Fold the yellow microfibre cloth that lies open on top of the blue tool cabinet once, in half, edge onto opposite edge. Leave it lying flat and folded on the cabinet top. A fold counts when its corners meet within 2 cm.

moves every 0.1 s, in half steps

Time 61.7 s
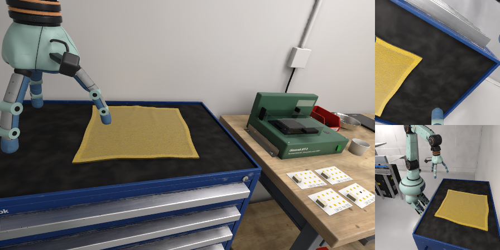C528 R446546330499600500405499468142t500418647i571541647m429541647e428460249

hold
R500492500
R499476503e500478500
R499460503e503456501
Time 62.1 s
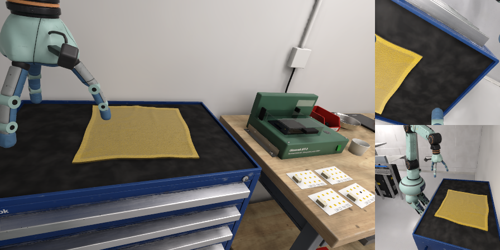C528 R446542329499600501405499468142t500418647i571541647m429541647e428459249

R498452507502500499500e503444501
R499458504e503448501
R501470497e503454503
R502484493498500501500e504468505
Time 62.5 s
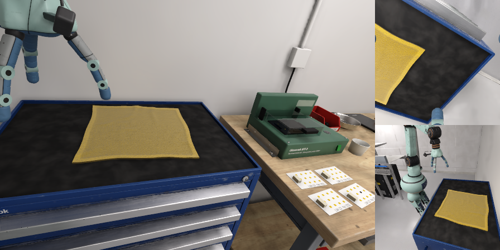C528 R446534330499600501405500468142t500418647i571541647m429541647e428448249

R501500496
hold
hold
hold
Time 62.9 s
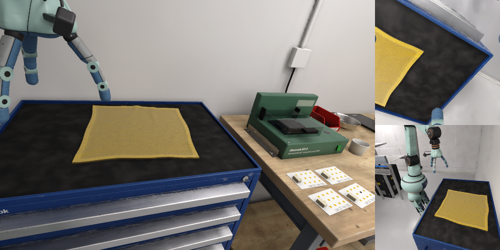C528 R446535329499600500405499468142t500418647i571541647m429541647e429446249

R502498506t500501500i499500500m501500500
R521502520500498500500t500512500i490494500m510494500
R547504529500496500500
R571510542500494500500t500510499i491495499m509495499
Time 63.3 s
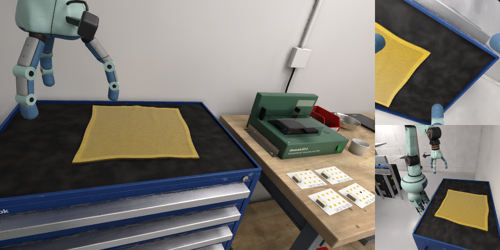C528 R453535334499600500406499466126t500429647i561535647m439535647e430447253

R583518553500492500500t500507499i491495499m509495499
R588524557499492498500t500506500i490494500m510494500
R588528557501494497500t500505500i490494500m510494500
R588532555501494497500t500506500i489494500m511494500
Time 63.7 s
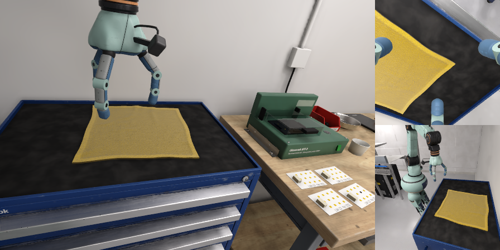C528 R472540346499600500408499461103t500437647i550529647m450529647e439454268

R585536554502494499500t500507500i490494500m510494500
R585540552502494499500t500508500i490494500m510494500
R582542551501494497500t500509500i490494500m510494500
R580548552501494497500t500509500i490494500m510494500
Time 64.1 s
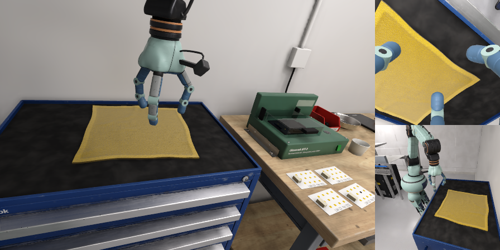C528 R489549358499600500410499456078t500447646i538522647m462522647e450464282

R580554552t500509500i490494500m510494500
R578560550502496499500t500511500i490494500m510494500
R573566548501494497500t500512500i490495500m510495500
R564576542t500512500i495498500m505498500
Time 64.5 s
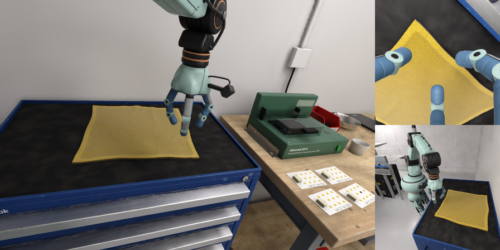C528 R506562369500600500412500453052t500460647i527515647m473515647e462481294

R554582535502496499500t500512500i496498500m504498500
R535572522t500503499i495497498m505497498
R518558511t500513496i481489492m519489492
R506534504501500497500t500503499i496497499m504497499
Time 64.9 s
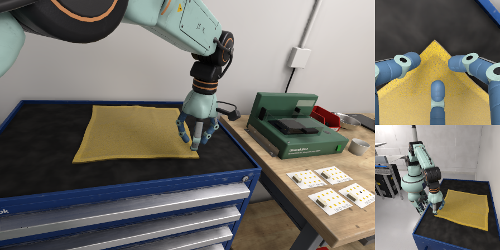C528 R512577373499600500412499452026t500472644i515509643m485509643e468495301

R501510502t500513496i488493494m512493494
Rt500498502i510506504m490506504
hold
hold
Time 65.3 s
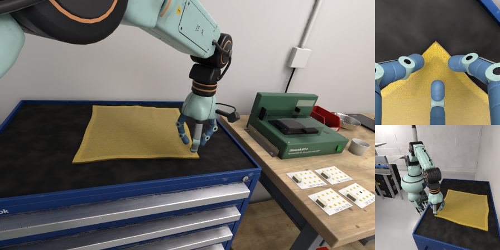C528 R512577373500600500412500452032t500474645i519512645m481512645e468495301

R500504500
R500510500
R500512500
R500512500
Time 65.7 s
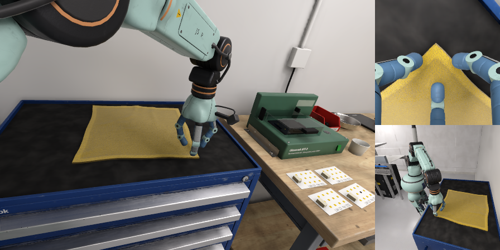C528 R512578373500600500412500452040t500472646i524514646m476514646e469496301

R500512500
R500512500
R500512500500498500500
R500512500
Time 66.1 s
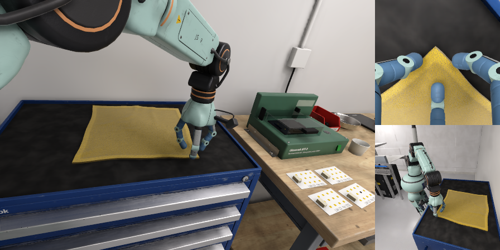C528 R512581373500600500413500451040t500472646i524514646m476514646e469497301

R498510501
R498510501
R500512500
R500512500
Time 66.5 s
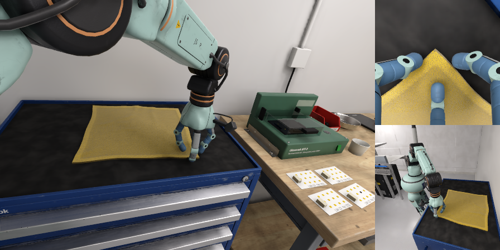C528 R512584373500600500413500451040t500472646i524514646m476514646e469498302

R500512500
R500500500
Rm499500501
hold
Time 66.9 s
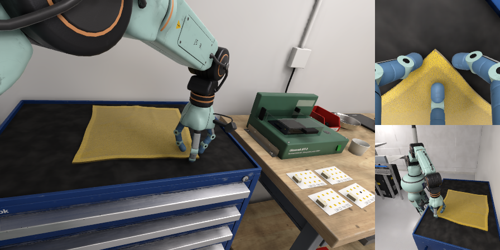C528 R512584373500600500413500451040t500472646i524514646m476514646e469498302

hold
Rm499500501
hold
Rt500504500i496497500m504498500
hold
Rt500504500m504497500
Rt500504500i496498500m504497500
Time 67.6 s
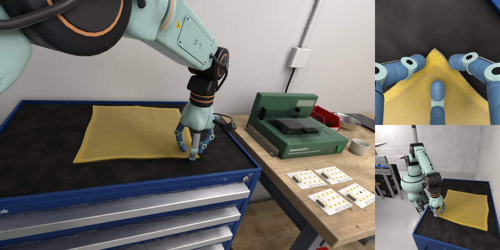C528 R512584373500600500413500451032t500476646i521512646m479512646e469498302

R502502499t500504500i496498500m504498500
R502504499t500504500i496498500m504498500
R500506500t500504500i496498500m504498500
Rt500504500i496498500m504498500
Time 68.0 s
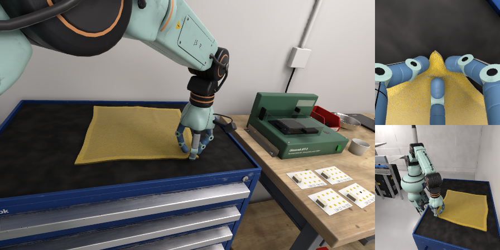C528 R512584373500600500413500451021t500481646i516509647m484509646e469498302

Rt500504500i496498500m503498500
R502506499t500504501i496497500m503498501
Rt500504500i495497500m503498501
Rt500505500i495497500m503498501
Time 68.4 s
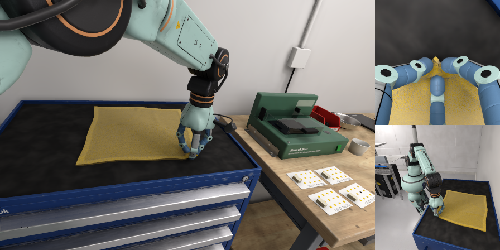C528 R512584373500600500413500451012t500486647i512506647m487507646e469498302

Rt500506500i495497500m503498501
Ri495497500m504498501
R502508499t500506499i494497499m499500500
Rt500507499i493497499
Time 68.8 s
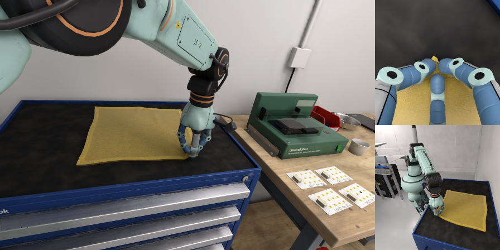C528 R512584373500600501413500451007t500489648i509505648m488507647e469498302

R502508499t500506499i492496499
R500506500t500505497i493496496m505497498
Rt500511494i487492491m513493494
Rt500516491i481488486m519489490
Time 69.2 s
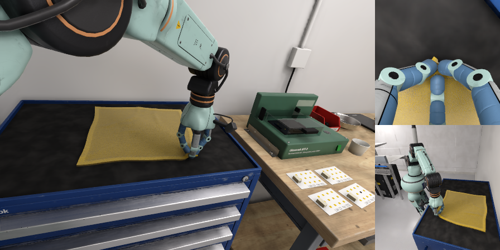C528 R512584373500600500413500451005t500490648i507505648m489507646e469498302

Rt500516491i480488486m519489489
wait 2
R496480501499500498500m517490490
R491454503500500494500
R477428506504500486500
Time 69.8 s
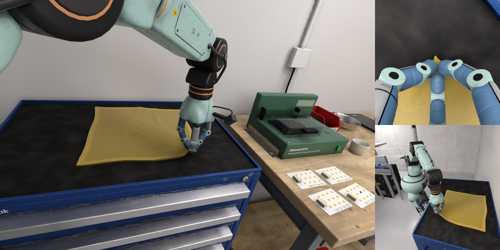C528 R511578373503600501413503451003t500491647i507505648m490506646e467495301

R458416506504500480500
R441414505505500477500
R430426504505500475500
R419440503505500475500
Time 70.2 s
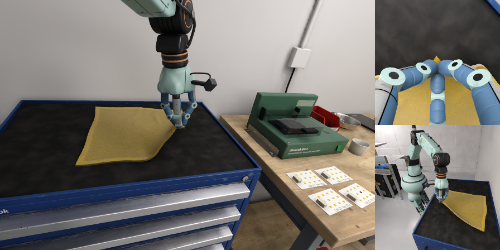C528 R500562374518598504414518452003t500491647i507505648m490506646e454479295

R410454502504500473500
R404468502504500473500
R400478503504500473500
R406492503505500475500
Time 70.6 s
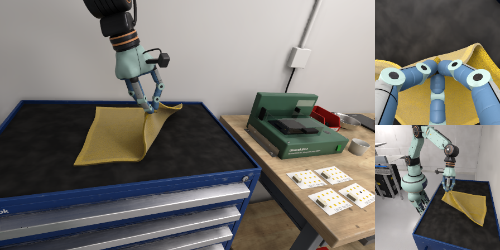C528 R478554374540591508421539453003t500491647i507505648m490506646e439468290

R419500503505498477500
R450502502
hold
hold
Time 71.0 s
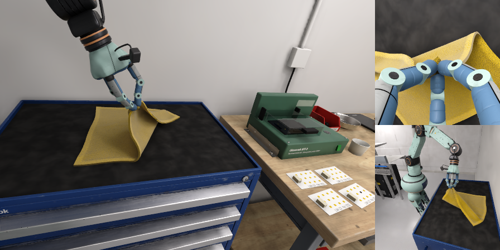C528 R470555374547588510424546453003t500491647i507505648m490506646e432467289

hold
hold
hold
hold
hold
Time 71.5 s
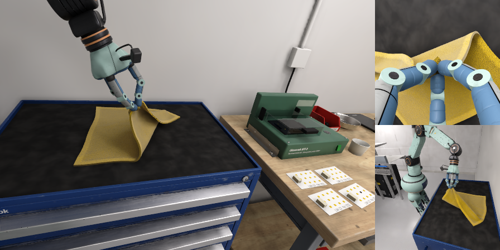C528 R470555374546588510424545453003t500491647i507505648m490506646e432467289

hold
hold
hold
R478502478501500491500
R453506454503500484500
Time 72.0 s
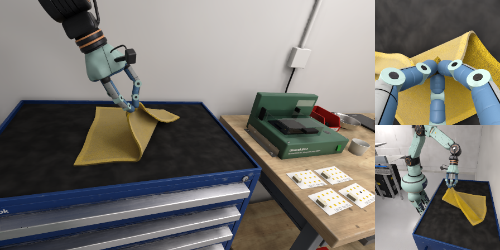C528 R467555371550586511426549453003t500491647i507505648m490506646e430465288

R439514442504500482500
R436528439506500479500
R441544443506500479500
R449556447504500480500
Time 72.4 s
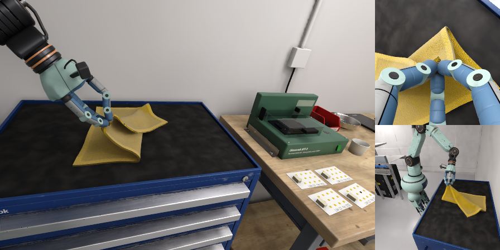C528 R455562358563577514435562456003t500491647i507505648m490506646e422461282

R457570453503500478500
R466576461504500480500
R480566473504500486500
R491548484
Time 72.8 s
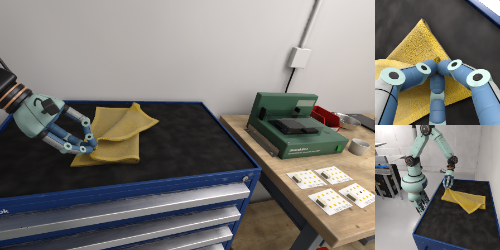C528 R450576351572567517444571458003t500491647i507505648m490506646e415466287

R497528492
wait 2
R500500500
hold
Rt500515492i481488487
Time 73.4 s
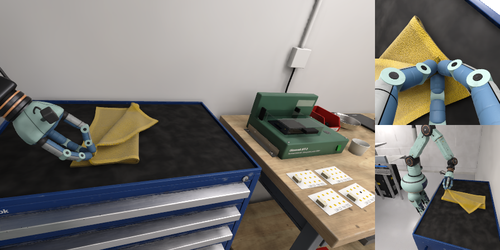C528 R449578350572568516443571458003t500491647i507505648m490506646e414468289

Rt500506495i491494492m508495494
R498498501t500491499i507503498m495503499
R497496499t500482500i517509499m486508501
R493494498t500481500i519511500m485509501
R484486497t500488500i514508501
